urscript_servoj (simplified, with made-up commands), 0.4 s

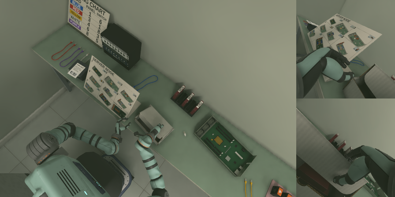R joints 40 24 -53 102 20 -96 100, 521 -62 992, 38 -3 -93, 92 -7 38, 46, tips 12 7 104, 18 65 105, 3 65 105. L joints 19 23 -64 107 86 116 -47, 427 116 982, 95 -24 -19, -24 -97 0, 22, tips 12 -22 104, 18 -56 105, 3 -57 105. Torso joints 369. Base. Camera 197 -113 2149, 35 19 -92, 67 -73 10
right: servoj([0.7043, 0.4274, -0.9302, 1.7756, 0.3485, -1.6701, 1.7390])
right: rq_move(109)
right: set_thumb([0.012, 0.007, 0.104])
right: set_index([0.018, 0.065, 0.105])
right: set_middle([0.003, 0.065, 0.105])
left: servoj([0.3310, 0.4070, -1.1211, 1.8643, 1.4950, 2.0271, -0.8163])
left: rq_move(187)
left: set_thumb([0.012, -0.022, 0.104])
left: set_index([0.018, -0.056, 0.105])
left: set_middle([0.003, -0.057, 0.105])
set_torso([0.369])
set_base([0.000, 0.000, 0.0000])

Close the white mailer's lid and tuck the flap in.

right: servoj([0.6916, 0.4267, -0.9633, 1.7591, 0.3201, -1.6639, 1.7801])
right: rq_move(160)
right: set_thumb([0.013, 0.018, 0.104])
right: set_index([0.017, 0.061, 0.105])
right: set_middle([0.003, 0.063, 0.105])
left: servoj([0.3295, 0.4054, -1.1204, 1.8622, 1.4865, 2.0284, -0.8157])
left: rq_move(186)
left: set_thumb([0.013, -0.022, 0.104])
left: set_index([0.017, -0.056, 0.105])
left: set_middle([0.004, -0.056, 0.105])
set_base([0.000, 0.000, -0.0002])
